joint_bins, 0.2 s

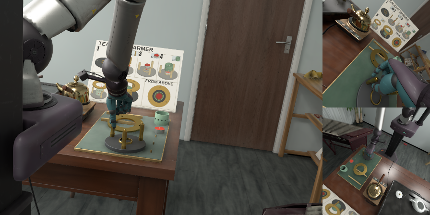R joints 36 51 28 113 12 -16 -44, 544 -54 858, 2 0 -100, 99 11 2, 8, tips 9 30 125, 23 60 126, 6 45 70, -10 42 61, -22 40 55. Torso joints 737. Camera -585 -377 1271, 95 14 -28, 18 -98 11

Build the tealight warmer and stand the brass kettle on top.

128 128 128 128 128 128 128 0 129 132 127 128 125 127 128 128 128 128 128 128 128 128 128 128
